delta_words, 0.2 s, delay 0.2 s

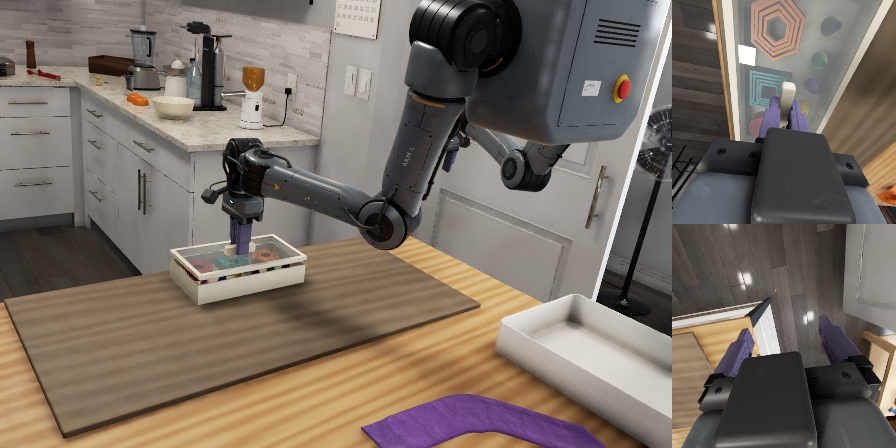R 349 424 1754, -9 98 19, 79 -5 61, 94. L -157 515 1215, 0 100 0, 60 0 -80, 15. Base. Camera 608, 4 34 94, 99 -11 0

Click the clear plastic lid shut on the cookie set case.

R right 0 L down 12 near 1 tipaway 0 close 15 B500500500
